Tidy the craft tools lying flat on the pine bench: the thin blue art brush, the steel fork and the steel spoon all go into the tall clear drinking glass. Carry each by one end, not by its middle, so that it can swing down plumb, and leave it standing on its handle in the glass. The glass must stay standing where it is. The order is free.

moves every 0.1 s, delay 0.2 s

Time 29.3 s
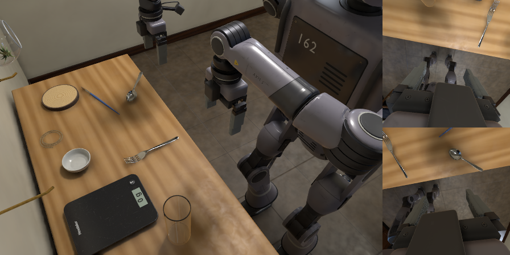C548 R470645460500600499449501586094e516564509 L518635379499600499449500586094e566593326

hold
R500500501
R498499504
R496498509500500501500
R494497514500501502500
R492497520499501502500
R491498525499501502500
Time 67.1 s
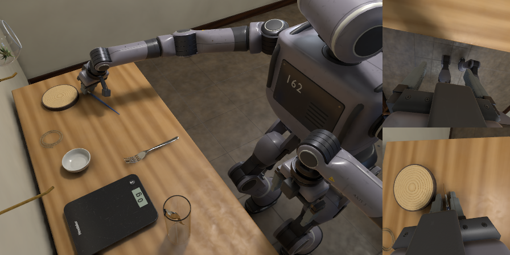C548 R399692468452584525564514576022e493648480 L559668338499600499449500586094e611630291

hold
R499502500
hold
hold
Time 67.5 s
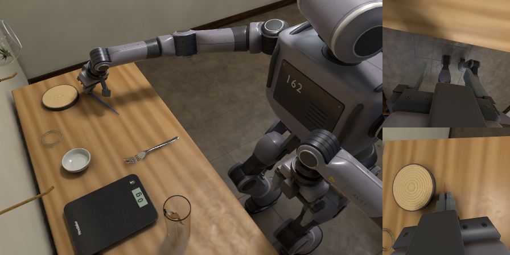C548 R399692468452584526564513576006e493648480 L559668338499600499449500586094e611630291

R500490499499499501500
R502477497499498502500
R506464493499496506500
R509458487499493510500 L500500500
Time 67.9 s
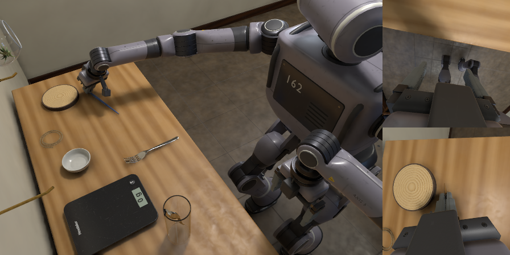C548 R399691468452584525563514576005e493647481 L559668338499600499449500586094e611630291

R513457482498491512500
R517458475498490513500e509495529
R520461469498489514500e507493523
R521465465498489514500
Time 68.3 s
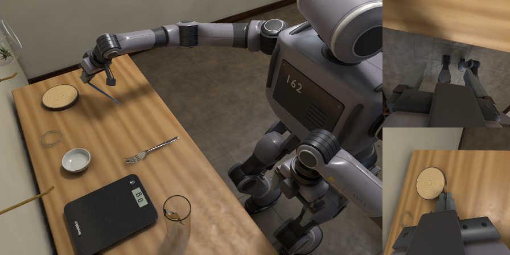C548 R403673463438577518553523582005e496646494 L559668338499600499449500586094e611630291

R522468463498489514500
R523470461498490514500
R524472459498490513500
R524474458498489513500
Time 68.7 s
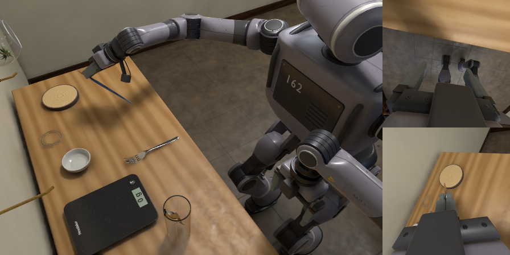C548 R412657449421561504533535588005e499644502 L559668338499600499449500586094e611630291

R525476458498489514500e498498496
R525476458498490514500
R525476457498490514500
R526477457498489514500
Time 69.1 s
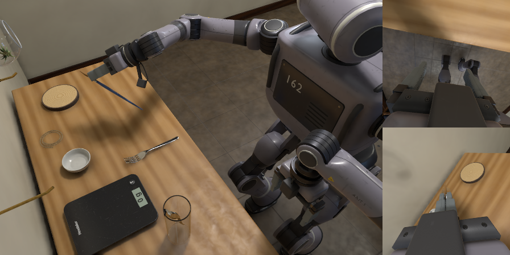C548 R424645431411543490510543590005e499644501 L559668338499600499449500586094e611630291

R526477457498489514500
R526477457498489514500e494500481
R526478457498490514500e494500480
R527478457499490514500e494500478
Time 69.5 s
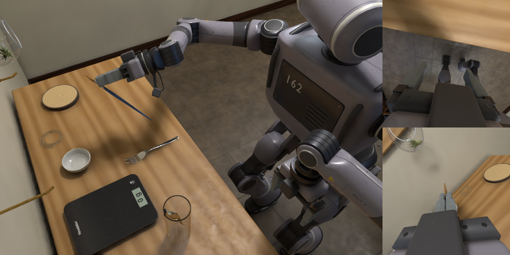C548 R435634412406523474486545588005e496645495 L559668338499600499449500586094e611630291

R527478456499489514500
R527478456498489514500
R527478457498489514500
R528478457498490514500e497499474
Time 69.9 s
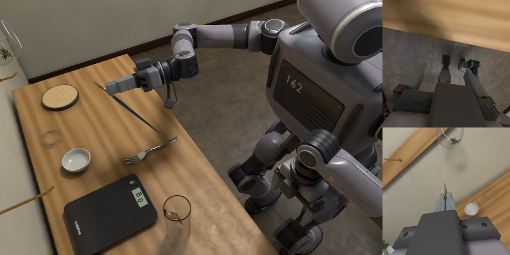C548 R448624393409502459463542583005e494645485 L559668338499600499449500586094e611630291

R528478457498490514500e498497472
R528478457498489514500e499497473
R528479457498489514500e500497473
R529478458498489514500e501495473
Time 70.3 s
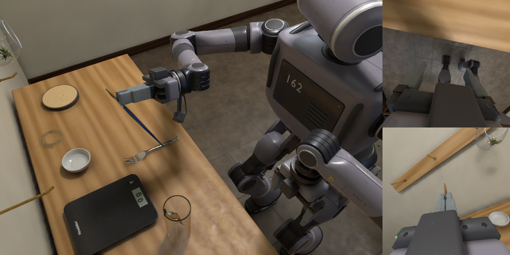C548 R460614374418482446443534574005e492645473 L559668338499600499449500586094e611630291

R529479457498489514500e503496471
R528479457498490514500e504495471
R528480458498490514500e506496469
R528481459499490514500e507495471
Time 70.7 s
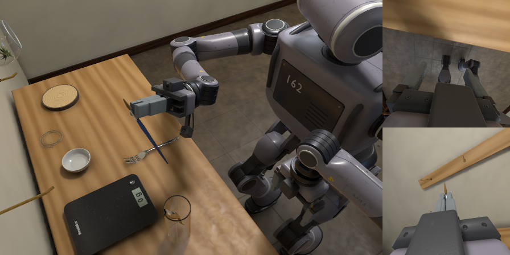C548 R473605355434464434425522563005e493644460 L559668338499600499449500586094e611630291

R522486466499491511500e507496475
R515491475499493508500e506499482
R508496486e504499489
R503499496500499501500
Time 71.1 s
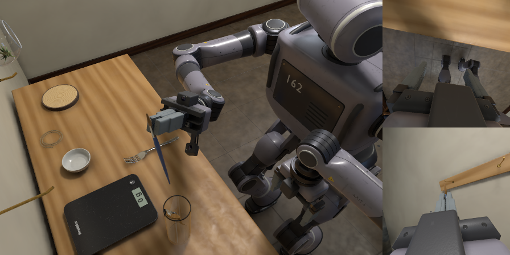C548 R485596337453450427414508551005e496642447 L559668338499600499449500586094e611630291

R500500500
hold
hold
R502510502500500501500
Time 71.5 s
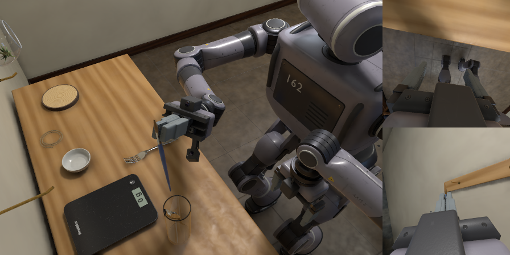C548 R487595334457448426412504548005e497641444 L559668338499600499449500586094e611630291

R505523503499500501500
R504536502499500501500e502524503
R502544501e503525504
R501548500e504526505
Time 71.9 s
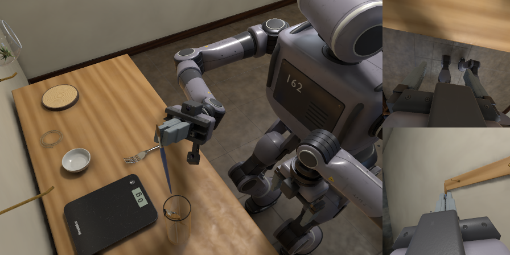C548 R488600335457448426412504548005e497645445 L559668338499600499449500586094e611630291

R500548500e506527504
R500549500e507526503
R500548500e508524502
R501542500e507519501
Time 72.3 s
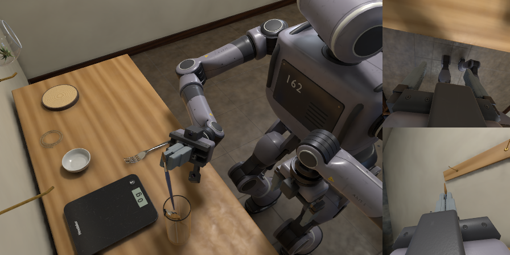C548 R489620335458447427412504548005e499657447 L559668338499600499449500586094e611630291

R500533500e506514500
R500523500e504509500
R500516500501500500500
R500509500
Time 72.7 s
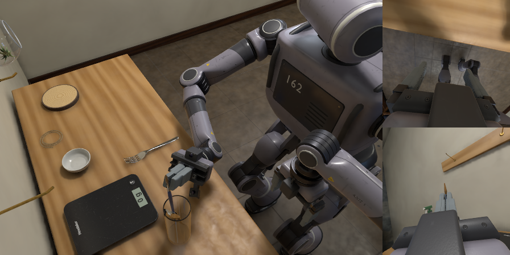C548 R488639335458447427412504548005e502665448 L559668338499600499449500586094e611630291

hold
hold
R500502499500500500521
hold
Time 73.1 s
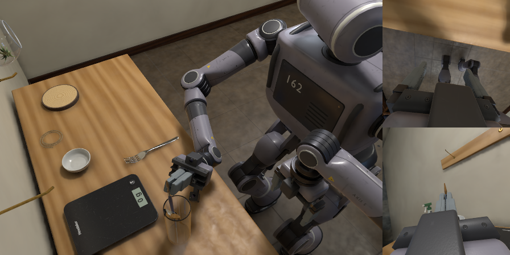C548 R489643335458447427412503548005e503667448 L559668338499600499449500586094e611630291

hold
hold
hold
hold
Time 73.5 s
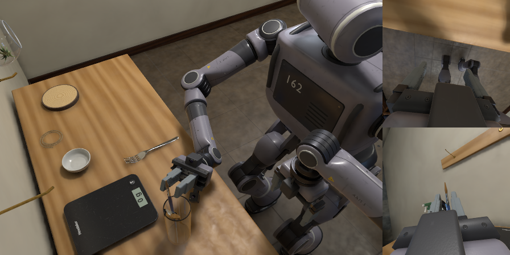C548 R489643335458447427412503548026e503667447 L559668338499600499449500586094e611630291

hold
hold
hold
hold
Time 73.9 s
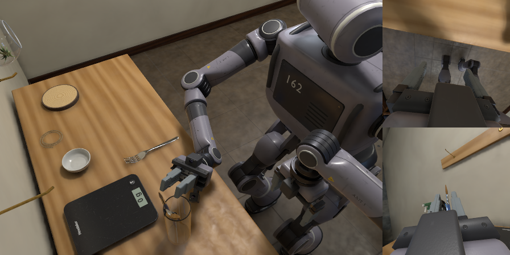C548 R489643335458447427412503548026e503667447 L559668338499600499449500586094e611630291

hold
R506498511501500499500
R512497521502500498500
R513497525506501494500
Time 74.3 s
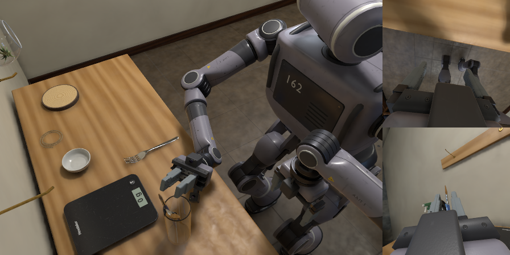C548 R489643335458447427412503548026e503667447 L559668338499600499449500586094e611630291

R512498524510502490500e492495524
R512499525513502489500
R510500525513503488500
R508501526513503488500
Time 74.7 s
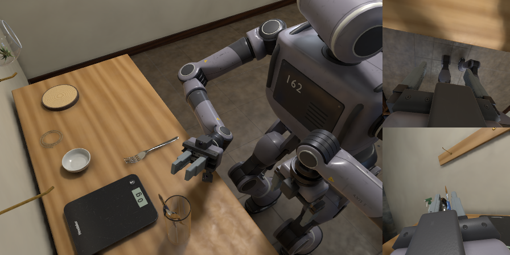C548 R494642346451461422414508550026e500667458 L559668338499600499449500586094e611630291

R506502527514502488517
R502503528514502488500e492480519
R498505528513503487500e492478519
R492507526513503487500
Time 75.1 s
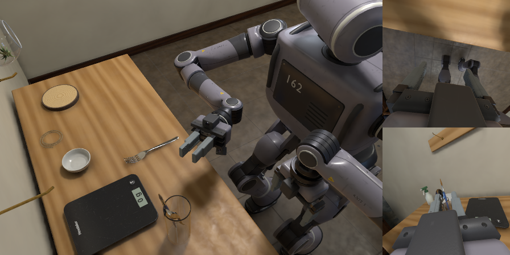C548 R498643358444488418417511555026e497662467 L559668338499600499449500586094e611630291

R487509525514503488500
R483511522513503488500
R480512519513502487500
R477514516514502487500
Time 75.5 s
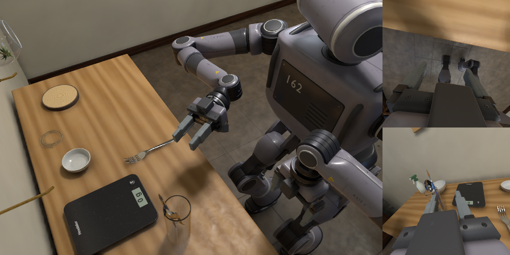C548 R494647370441516421422514561043e494653476 L559668338499600499449500586094e611631291

R477515514514503487500
R477516512513503487500e499483508
R476516510513502488500e499484505
R476517509514502488500e499490499
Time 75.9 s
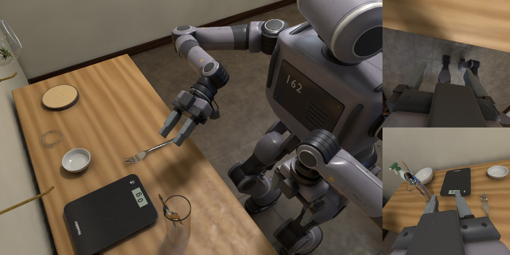C548 R484653376444543429427515567043e493646483 L559668338499600499449500586094e611630291

R476517508514503487500
R477518507513503487500
R478518507513502488500
R478518507514502488500
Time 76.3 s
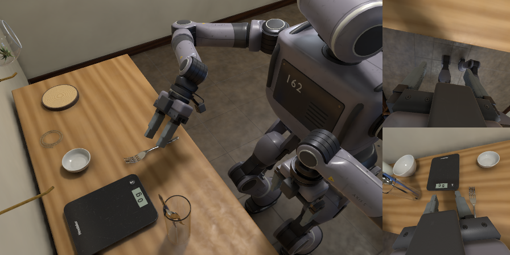C548 R473660380452566443433514573043e493641483 L559668338499600499449500586094e611630291

R478519507514502488500
R479520507513503488500
R480520507513503488500
R480520507514502488500
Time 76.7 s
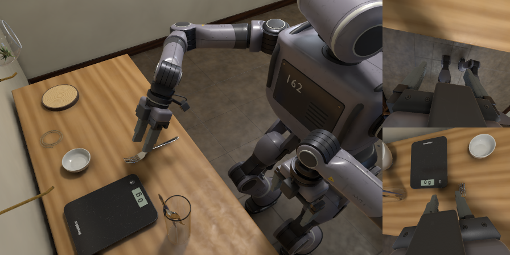C548 R463669383465585460437510577043e492639477 L559668338499600499449500586094e611630291

R481521507514502489500
R483522507513503489500
R486522507513503489500
R490519506511502491500
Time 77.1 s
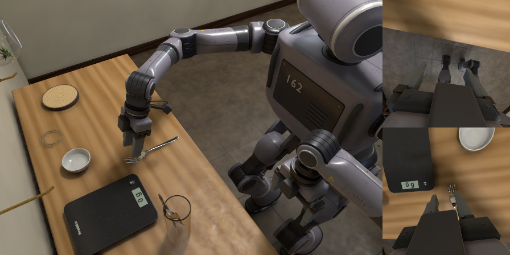C548 R455678386480596480441504581043e492638465 L559668338499600499449500586094e611630291

R495514505507502494500
R498507503503501497500
R499502501
hold
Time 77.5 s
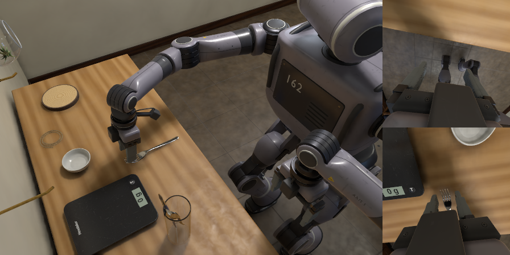C548 R452685388493600494444501583043e494639453 L559668338499600499449500586094e611630291

hold
R502506499501500500500
R505511498
R504513498
R501512500500500501500
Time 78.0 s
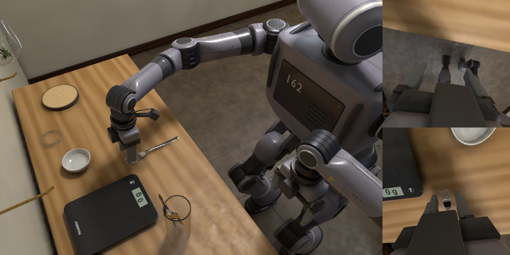C548 R452686388493600495444500583043e494639452 L559668338499600499449500586094e611630291

R501511500
R501509500
R500504500
hold
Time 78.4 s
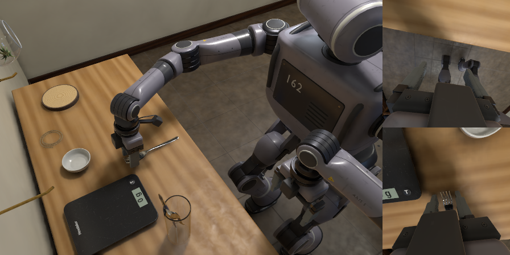C548 R453692388492600495443499582043e494642453 L559668338499600499449500586094e611630291

R500500500
hold
R500500500500500500460
R500500500500500500460
R500500500500500500460
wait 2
R500500500500500500476
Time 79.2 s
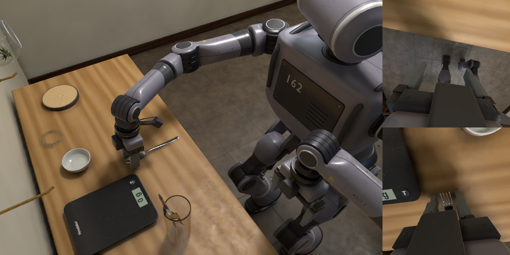C548 R453693388492600495443499582043e494643453 L559668338499600499449500586094e611630291

hold
hold
R500488500498499501500e498492507
R501475501496499504500
R504464500492498507500
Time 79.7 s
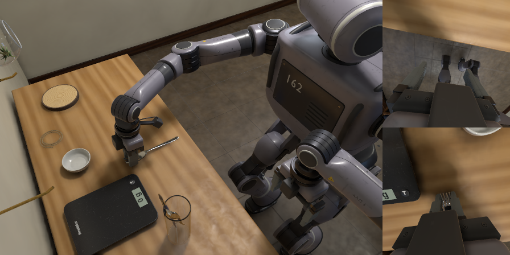C548 R453693388492600495443500582023e494643453 L559668338499600499449500586094e611630291

R508458497489496509500
R510455493488496511500
R512455488487496511500
R514456484487496511500e499486513
